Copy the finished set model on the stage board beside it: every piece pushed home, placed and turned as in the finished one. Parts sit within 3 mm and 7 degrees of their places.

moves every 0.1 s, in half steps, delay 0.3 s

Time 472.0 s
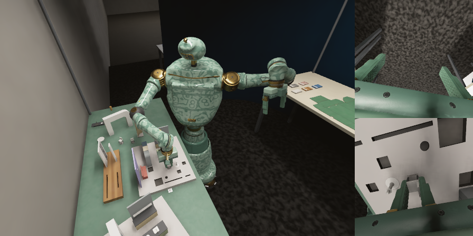C539 R479718411499600500404499471021e435658468 L624638432511597477592499540110e662621488

R500504500500500500500
hold
hold
R500504500500500500512
hold
hold
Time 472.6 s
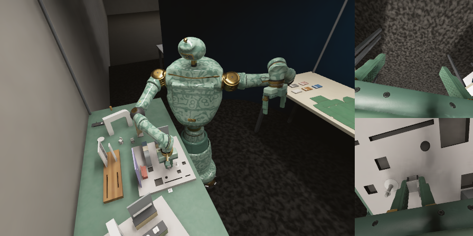C539 R479719411500600500404500471021e435659468 L624638432511597477592499540110e662621488

R500498502
hold
hold
hold
R500470500
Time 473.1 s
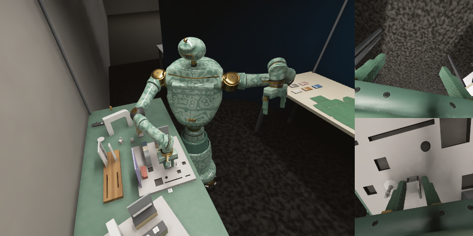C539 R479720411499600500404500471033e435659468 L624638432511597477592499540110e662621488

R498436502500500500529
R486412511500502500500
R473404521500504500500
R449404538500508502500
R430414557502512502500
R415432569500516502500
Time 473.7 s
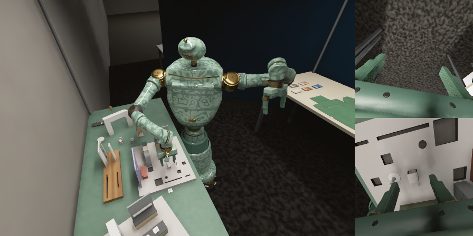C539 R477703413499600500404499472062e429650468 L624638432511597477592499540110e662621488

R405448576500522502500
R399468580500526504500
R395480582500528504500
R397488584500532504500
R397490584500534504500
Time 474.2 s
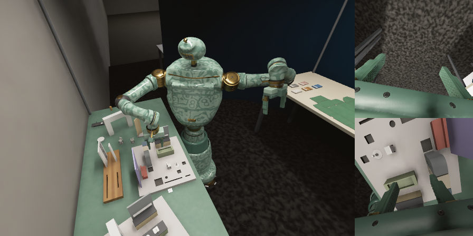C539 R454687431497600498401497489062e407640485 L624638432511597477592499540110e662621488

R395490584500536506500
R397488582498538506500
R395488582496540504500
R395490582496540504500
R395490584496540506500
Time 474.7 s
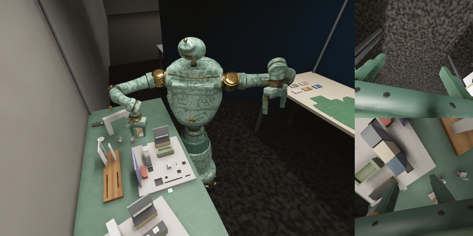C539 R430684451494600498402494517062e392637515 L624638432511597477592499540110e662621488

R397490582496540504500
R397488582496540504500
R395488582494540504500
R395490582494540506500
R397492582494538504500
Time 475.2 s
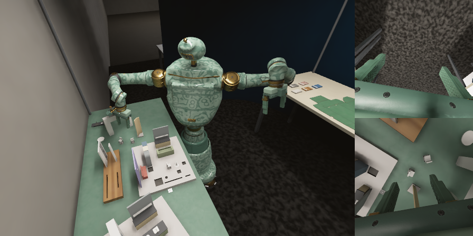C539 R402681473489599496415493552062e392628548 L624638432511597477592499540110e662621488

R397494582494538504500e533482575
R397496582494538504500e530492563
R397504580494534504500e526498549
R397514580494532504500
R405534576494528504500
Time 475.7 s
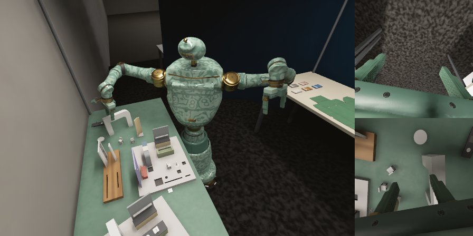C539 R375679495485599495439494579062e400622569 L624638432511597477592499540110e662621488

R409552572494524504500
R416572565494520502500e500524504
R426584557496516502500e494530494
R432588551498512504500e489528484
R442580544498510504500e485526479
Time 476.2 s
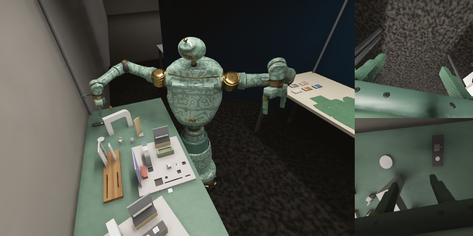C539 R349688516481598494462499593062e403624575 L624638432511597477592499540110e662621488

R455564536498506502500e487524480
R469546523498504502500
R482530513
R490518504
R496508500
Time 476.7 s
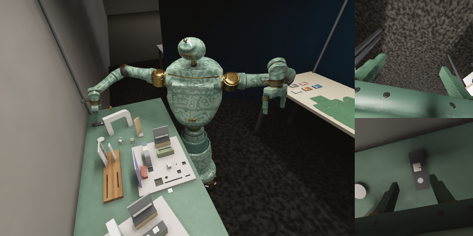C539 R333708529480598493472501596062e400631570 L623638432511597477592499540110e662621489

hold
hold
hold
hold
R502524500500502500500
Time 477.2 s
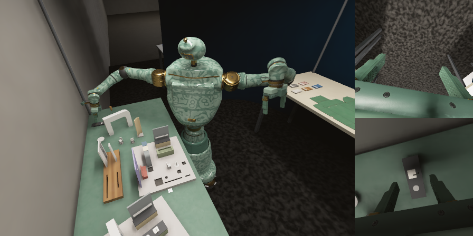C539 R331712530479598493472501596062e399631569 L624638432511597477592499540110e662621489

R502548500
R500552500
R500544498
R500532500
R502518500
R500508502
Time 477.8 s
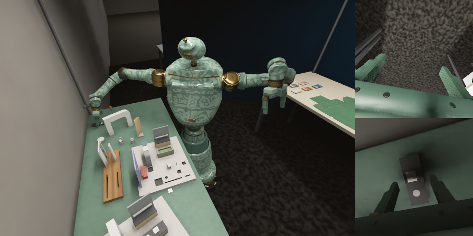C539 R332723529479598494473500596062e397633565 L623638432511597477592499540110e662621489

hold
hold
R502498500500500500460
R502498500500500500460
R500500500500500500460
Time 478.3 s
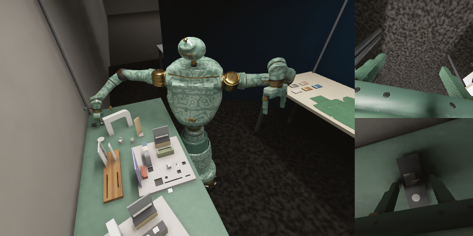C539 R331725529479598494473501596062e397634564 L624638432511597477592499540110e662621489

R500500500500500500490
R500500500500500500490
R500500502500500500490
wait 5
R504482498
R510462492502498500500e509494520
R523438481502492498500e515488531
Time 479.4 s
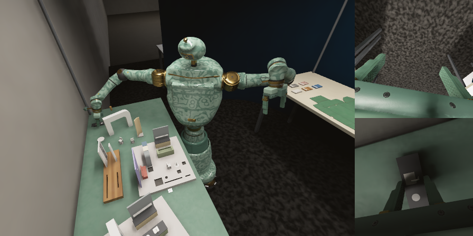C539 R332725530479598494473500596039e397634564 L624638432511597477592499540110e662621489

R537418471502488498500e517480535
R551402460504480498500
R562396450506474498500
R568394445508468496500
R570394445510464496500
